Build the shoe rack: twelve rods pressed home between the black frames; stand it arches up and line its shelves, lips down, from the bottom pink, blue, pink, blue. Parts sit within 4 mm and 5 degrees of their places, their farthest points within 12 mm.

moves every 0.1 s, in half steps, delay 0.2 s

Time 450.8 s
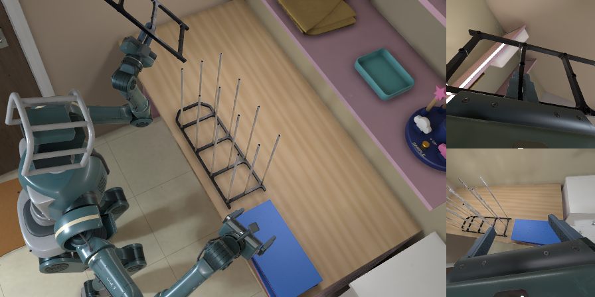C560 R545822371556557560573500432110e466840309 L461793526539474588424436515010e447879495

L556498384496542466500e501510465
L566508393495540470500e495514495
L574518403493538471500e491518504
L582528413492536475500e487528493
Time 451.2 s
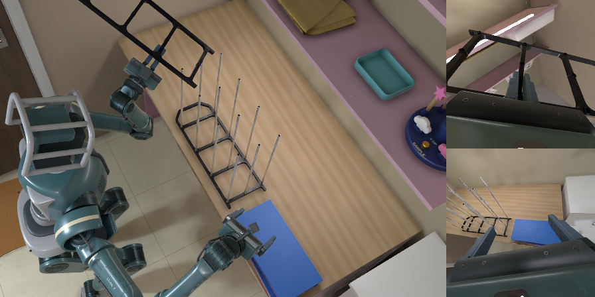C560 R545822371556557560573500432110e466840309 L472792501556464575419457541010e448882486

L585536422491534477500e482540481
L591542432490532481500e481540479
L593546441489530485500e483532487
L593550449489528487500e488518514
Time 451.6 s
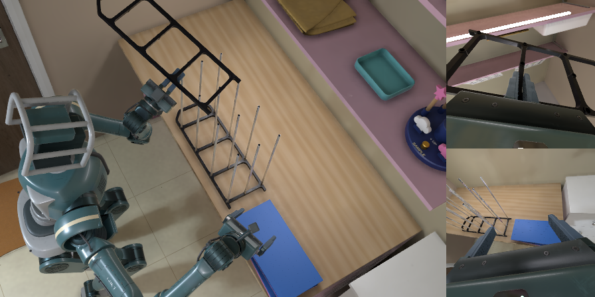C560 R545822371556557560573500432110e466840309 L487797486565459564425474560010e446887484

L592552455489526487500e491512518
L593552459489526487500e493512504
L591552457488526489500e494512492
L582548461488522489500e497506489
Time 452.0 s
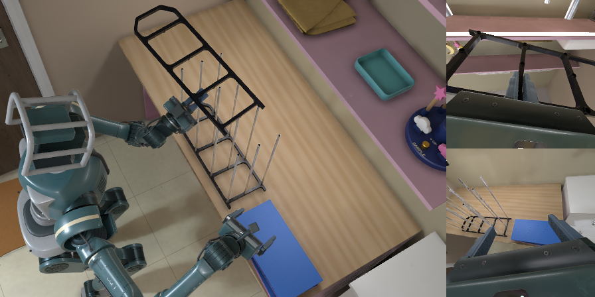C560 R545822371556557560573500432110e466840309 L507808475572456553436487576010e443891484

L568538468490518491500
L549528477495514495500
L530516487497510495500
L514508495
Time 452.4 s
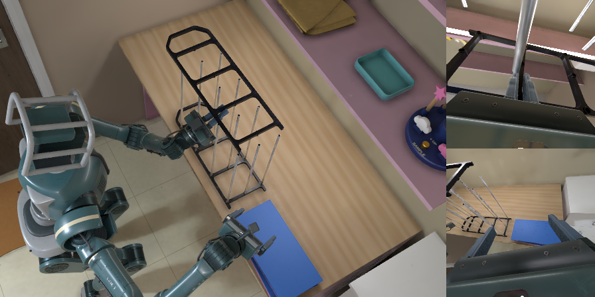C560 R545822371556557560573500432110e466840309 L524818466577455545450499586010e442893481

hold
hold
hold
hold
hold
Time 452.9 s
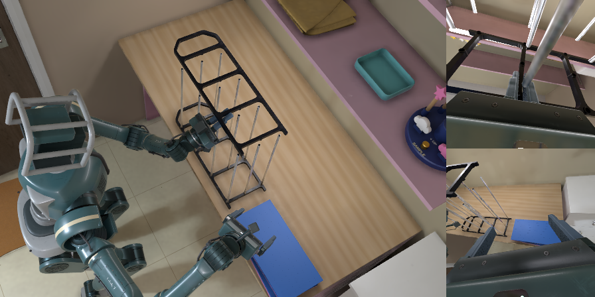C560 R545822371556557560573500432110e466840309 L526819466578454544451500587010e442893481

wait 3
L502498500
hold
hold
L500498498
hold
L500500500
L503510503
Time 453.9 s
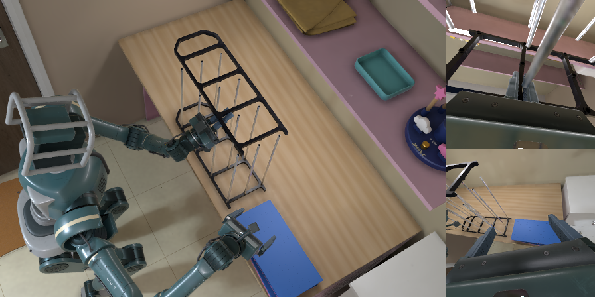C560 R545822371556557560573500432110e466840309 L526819466578454544451500587010e442893481

L505520503
L503530503
L501532502
L500530500
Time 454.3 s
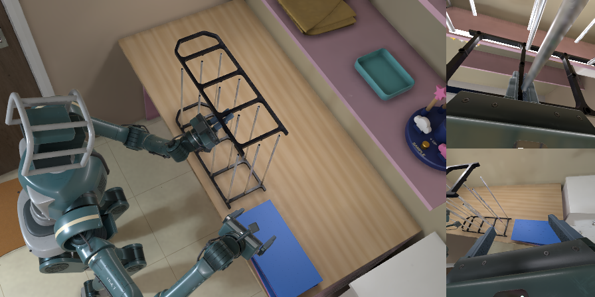C560 R545822371556557560573500432110e466840309 L527821466578454544451500587010e441895481

L500524498
L500514498
L500504500
hold
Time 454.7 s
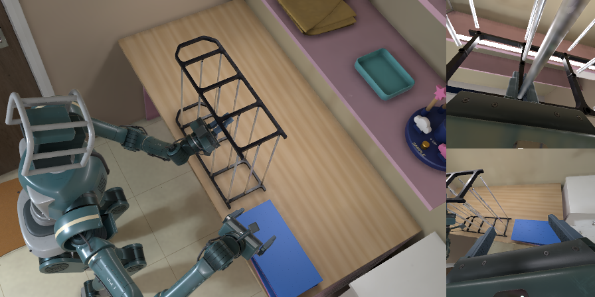C560 R545822371556557560573500432110e466840309 L527827466578454544451500587010e439897482

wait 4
L500502500
L500508500
L500512502
L500510502
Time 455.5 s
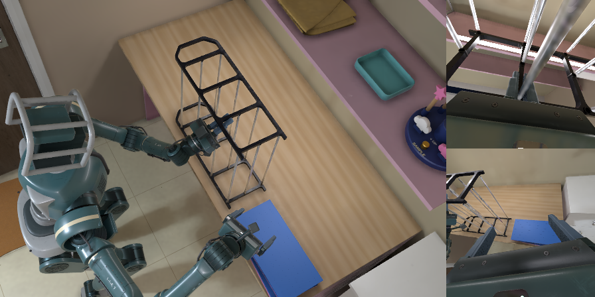C560 R545822371556557560573500432110e466840309 L527828466578454544451500587010e439897482

L500508500
L500508498
L500508500
L500506500
